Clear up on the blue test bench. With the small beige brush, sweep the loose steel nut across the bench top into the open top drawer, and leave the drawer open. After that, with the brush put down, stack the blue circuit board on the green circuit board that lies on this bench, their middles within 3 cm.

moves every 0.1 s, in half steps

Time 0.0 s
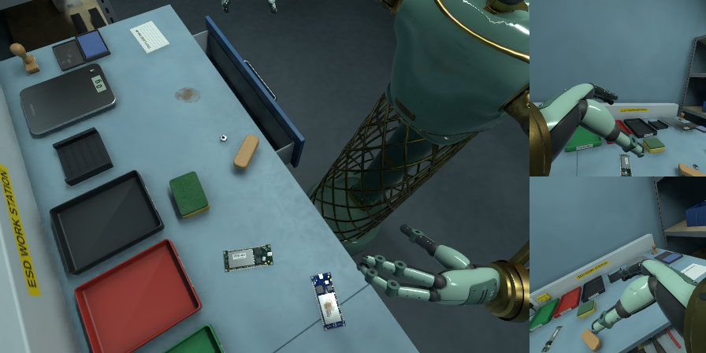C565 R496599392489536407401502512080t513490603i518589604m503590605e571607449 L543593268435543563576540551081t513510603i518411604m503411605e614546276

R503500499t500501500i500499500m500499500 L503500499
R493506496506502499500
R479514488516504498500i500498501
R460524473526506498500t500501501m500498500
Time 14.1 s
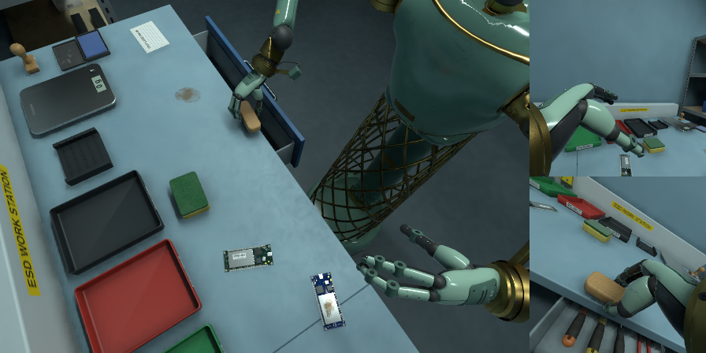C565 R495656367503595469409490459031t513517604i517561605m504561605e529591437 L543593268435543563576540551081t513510603i518411604m503411605e614546276

R503472492500506500500
R497464479502518501500
R487466458503532499500
R489476445503542499500
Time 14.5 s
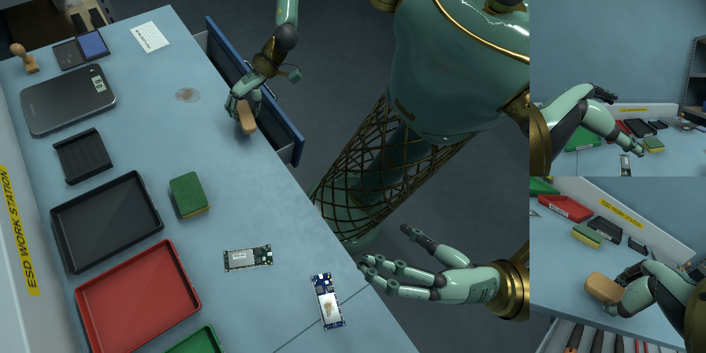C565 R493649360498596471403491476031t513517604i517561605m504561605e525590433 L543593268435543563576541551081t513510603i518411604m503411605e614546276

R500488440502548501500e440514409
R512496443502548501500e449522401
R517500449499548502500e459520396
R513500451498548503500
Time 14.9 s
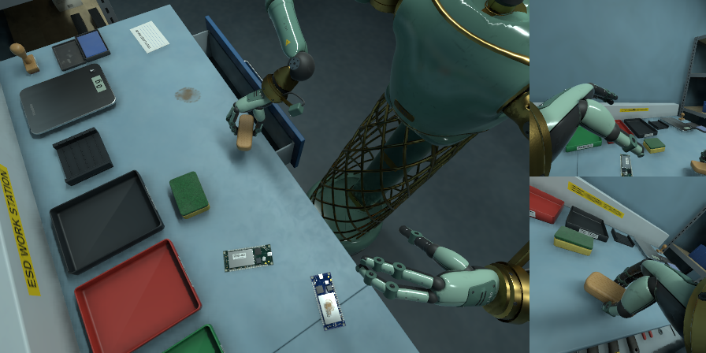C565 R494649348487596474401490512031t513517604i517561605m504561605e514593412 L543593268435543563576540551081t513510603i518411604m503411605e614545276

R509506451498546503500
R503516459496538502500
R502528475497522501500
R501532491499510502500
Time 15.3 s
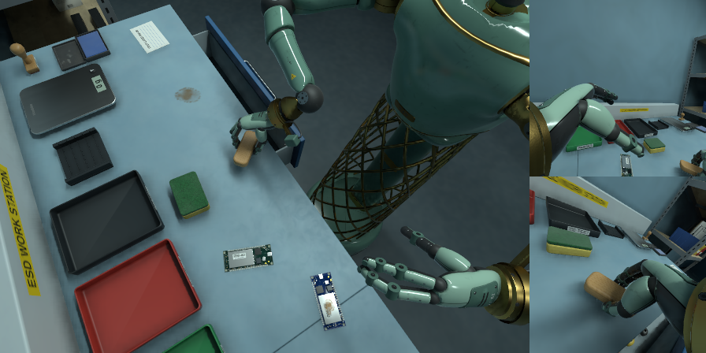C565 R494653339480595476407489535031t513517604i517561605m504561605e512598394 L543593267435543563576540551081t513510603i518411604m503411605e615545276

R502526501
R502516504t500508499i500494499m500497499
Rt500501500i500499500m500499500
Rt500498500i500502500m500502500
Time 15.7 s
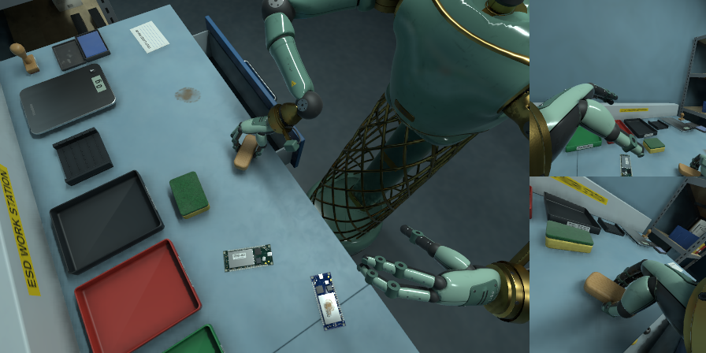C565 R494656340479595476407489536033t513516605i517561606m504561606e512600393 L543593268435543563576541551081t513510603i518411604m503411605e615545276

R501500503t500498500i500503500m500503500
Rt500497500i500504500m500504500
Rt500493500i500508500m500508500
Rt500491500i500510500m500509500
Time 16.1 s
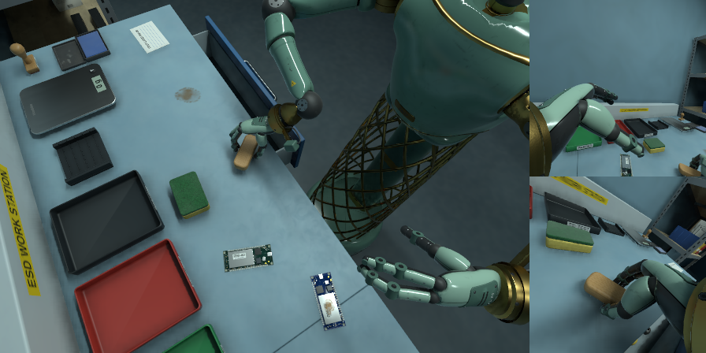C565 R494656340479595476407489536043t513511605i517567606m504567606e512600393 L543593268435543563576540551081t513510603i518411604m503411605e615545276

Rt500493500
Ri500504500
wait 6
R499500504
hold
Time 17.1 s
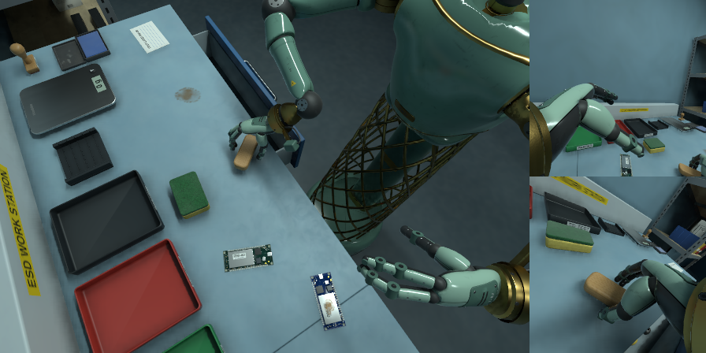C565 R494656340479595476407489536054t512506605i517573606m504573605e512600393 L543593268435543563576540551081t513510603i518411604m503411605e615545276

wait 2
Lm500501500
Li498500500m500513500
Li497500500m500540488
Li496500500m501547471
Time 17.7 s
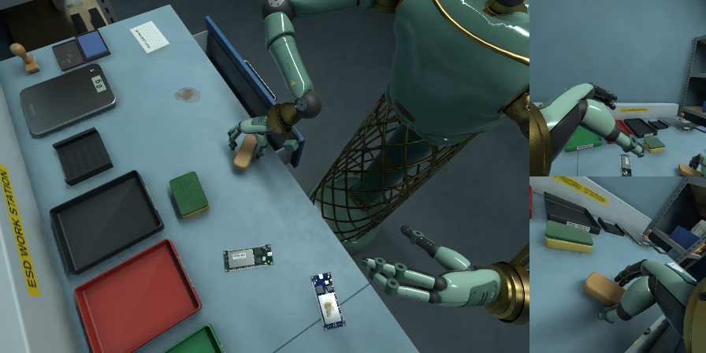C565 R494656340479595476407489536054t512506605i517573606m504573605e512600393 L543593268435543563576540551080t513510603i516411604m503425605e615545276

Lm502538460
Li498500500m502517467
Lm501505483
hold
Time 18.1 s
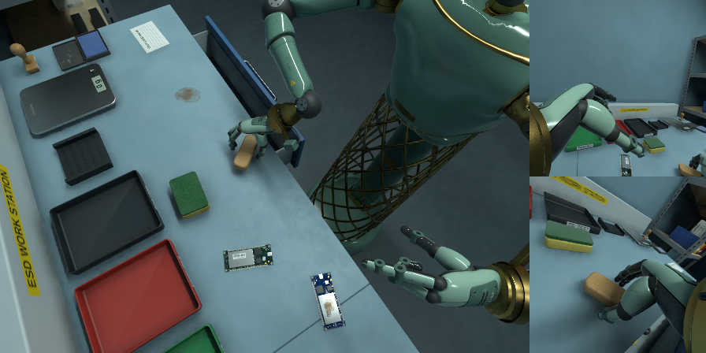C565 R494656340479595476407489536054t512506605i517573606m504573605e512600393 L543593268435543563576540551061t513510603i513411604m505463564e615545276

Lm500501498
R502490504 L502510501498502496500t500497501i500503501
R502476504 L498532496494504491500t500492502i500508502m500500498
R504458505 L493556493489506483500t500496501i500504501m500499500
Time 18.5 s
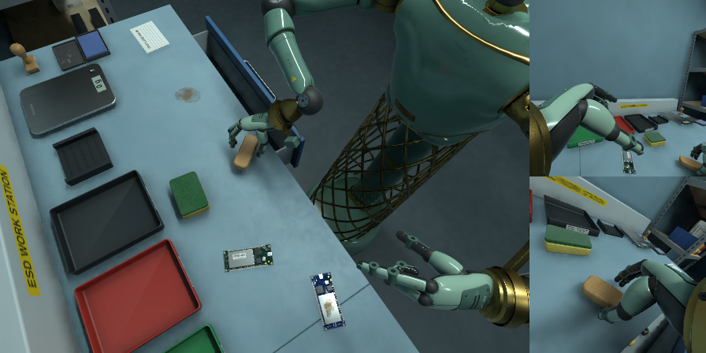C565 R494653340479595476407489536054t512506605i517573606m504573605e512599393 L543598267438548563579538548054t513506604i513416605m505463562e613547275

R509440508 L489580488485508476500t500493502i500506502m500499500
R516432513 L488594485483512472500t500486502i500513502m500500498
R519434515e494450508 L489598483483512472500t500497499i499503499m500501500
R517444514e496448502 L489600483481512471500t500494501i500506501m500501499
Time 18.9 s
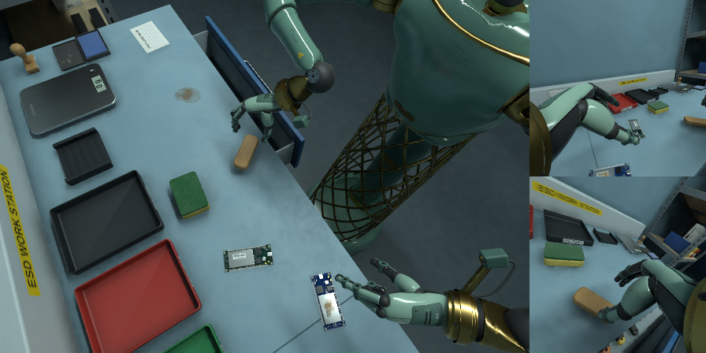C565 R497638342479595476407489536054t512506605i517573606m504573605e511590396 L541620263456566561589526537041t513497606i513425606m505463561e602555270

R514458512e499456502 L488600482481512471500t500506498i500494498m500500502
R509474508e500472500 L488600482484512470500t500502496i500500493m500500501
L488600485484512470500t500501495i500499494
L487596487485512473500t500497493i500501493
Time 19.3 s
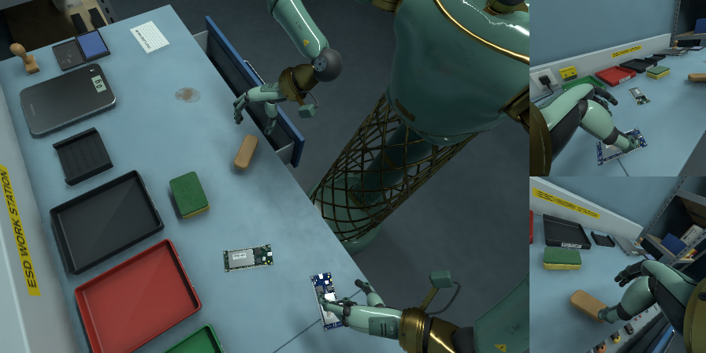C565 R499634343479595476407489536054t512506605i517573606m504573605e511584396 L538643258479580555596509525043t513499602i513424601m505464562e589568269

L491590489488510478500t500497494i500503494
L494576494491506484500t500496493i500504494
L500556500t500495494i500504496
L502534501t500492499i500507500m500500499
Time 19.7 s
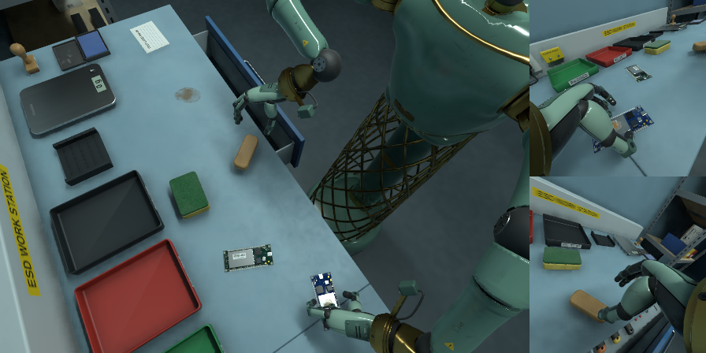C565 R499634343479595476407489536054t512506605i517573606m504573605e511584396 L537658256489584553598500520035t513493594i513428595m505464562e583582269

L503514502498498499500t499498497i499501498m500499500
Lt500497500i500504499m500500499
Lt500493499i501508497m500500497
Lt500502500i500498500m500500501
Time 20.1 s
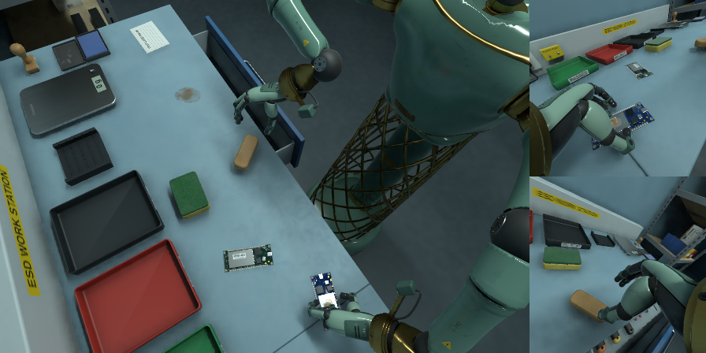C565 R499634343479595476407489536054t512506605i517573606m504573605e511584396 L537659256489585552598500521026t513488594i513435593m505463560e582584269

Lt500499500i500500499m500500501
Lt499505499i499493500
L504496505t500503499
L503496507i500497500
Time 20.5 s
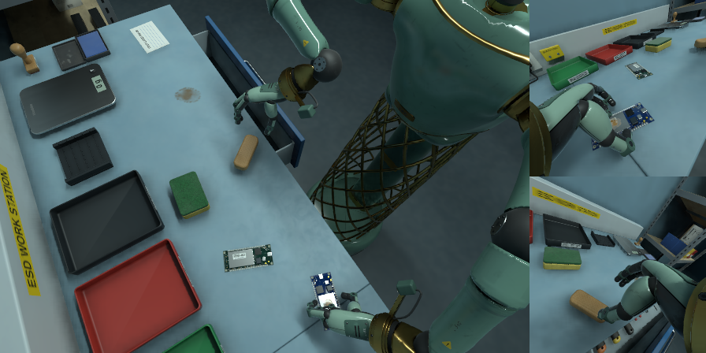C565 R499634343479595476407489536054t512506605i517573606m504573605e511584396 L537659256489585552598500521033t513491593i513429593m505463562e582583269

hold
hold
hold
L503502502
L503506502
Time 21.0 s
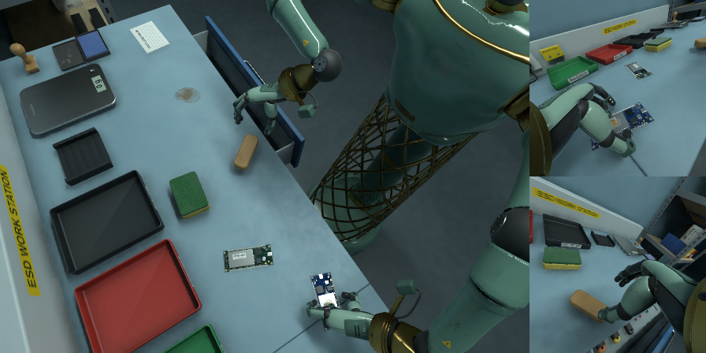C565 R499634343479595476407489536054t512506605i517573606m504573605e511584396 L537659256489585552598500521033t513492593i513429593m505463562e582584269

L503508502
L502510504
L502510504
L502510504
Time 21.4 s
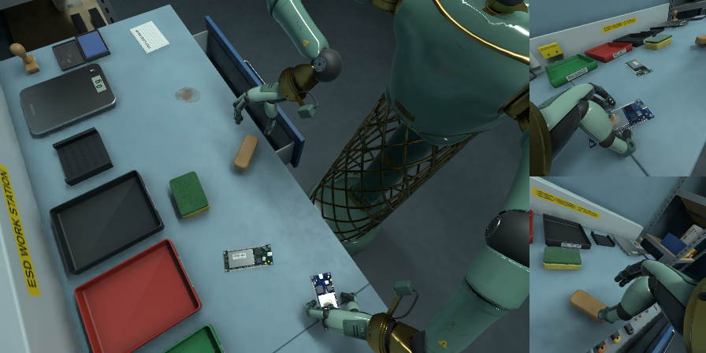C565 R499634343479595476407489536054t512506605i517573606m504573605e511584396 L537662256489585552598500521033t513492593i513429593m505463562e582586269

L502510504
L502510504
L502498504
hold
